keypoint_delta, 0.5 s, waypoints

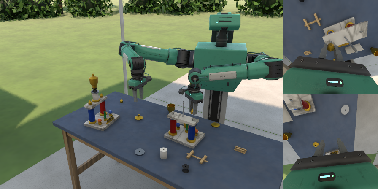R -36 597 1258, 0 100 0, -61 0 -79, 44. L 267 654 1191, 1 100 0, -38 0 92, 24. Base. Camera 869, -1 42 91, 100 3 0

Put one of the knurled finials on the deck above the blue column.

R501500500499500499500499499 L500527500509501478491501521 B500500500
